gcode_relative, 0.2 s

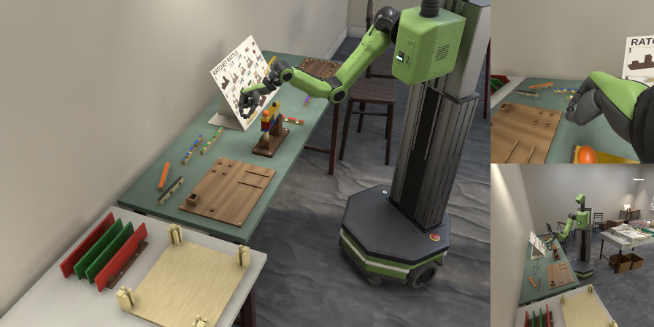R 685 -224 171, 50 40 -77, 62 -78 0, 4, tips 15 33 124, 16 59 126, 7 45 63, -10 43 56. Base. Camera 1311 1213 1131, -31 -73 -61, -90 42 -5

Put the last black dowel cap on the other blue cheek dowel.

G91 G1 X0.0 Y0.0 Z0.0 A0.0 B0.0 C0.0 S0.0
M100 (base) 0.0 0.0 -3.8
